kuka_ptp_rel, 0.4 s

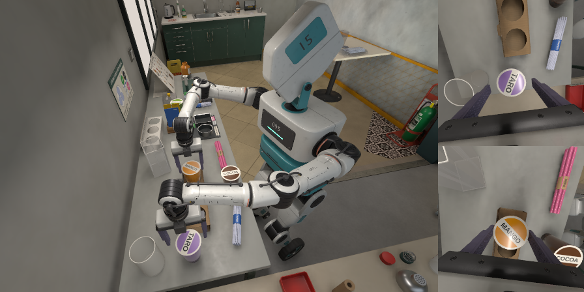R joints 104 31 -99 88 -78 89 -17, 502 -146 138, 0 0 -100, -96 29 0, 93. L joints 99 9 -90 33 94 -98 -82, 636 165 165, 0 0 -100, -96 28 0, 116. Torso joints 327. Base. Camera 644 498 862, -31 -67 -68, -89 46 -5

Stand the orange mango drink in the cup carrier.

R: PTP_REL {A1 -0.98, A2 0.08, A3 -0.43, A4 0.19, A5 -0.78, A6 -0.99, A7 0.04}
R: GRIP(86.6)
L: PTP_REL {A1 -0.02, A2 -0.20, A3 -0.02, A4 -0.35, A5 -0.02, A6 -0.01, A7 -0.15}
